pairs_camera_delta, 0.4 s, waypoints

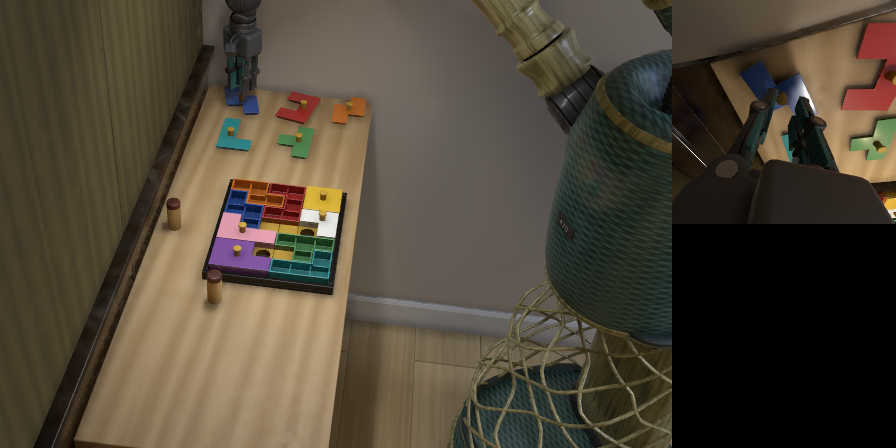R -230 -348 2257, -7 76 64, 81 43 -41, 27. Camera 1291, 7 -75 -65

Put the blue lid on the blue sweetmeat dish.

position x=-5 y=+23 z=+26 rotation rx=+0.3 ry=-0.4 rz=-0.2
